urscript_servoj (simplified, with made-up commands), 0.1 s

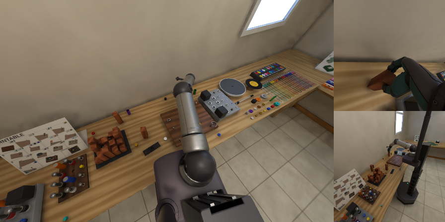R joints 7 83 -36 41 51 27 -17, 786 -238 147, 0 -1 -100, 92 -39 0, 35, tips 15 20 124, 24 69 126, 7 70 125, -10 42 56, -22 42 51. Torso joints 851. Base. Camera 15 136 926, 56 -13 -82, -23 -97 0
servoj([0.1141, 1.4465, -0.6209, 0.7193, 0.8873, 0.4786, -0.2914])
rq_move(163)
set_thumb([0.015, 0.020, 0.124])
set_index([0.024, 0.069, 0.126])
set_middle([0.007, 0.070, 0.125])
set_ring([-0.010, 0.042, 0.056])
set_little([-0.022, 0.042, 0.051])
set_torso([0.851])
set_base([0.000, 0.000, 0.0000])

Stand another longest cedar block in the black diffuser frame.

servoj([0.0702, 1.2953, -0.5549, 0.8985, 0.9253, 0.4636, -0.4734])
rq_move(202)
set_thumb([0.017, 0.039, 0.121])
set_index([0.023, 0.059, 0.123])
set_middle([0.006, 0.060, 0.122])
set_ring([-0.011, 0.041, 0.057])
set_little([-0.021, 0.041, 0.052])
set_base([0.000, 0.000, -0.0001])
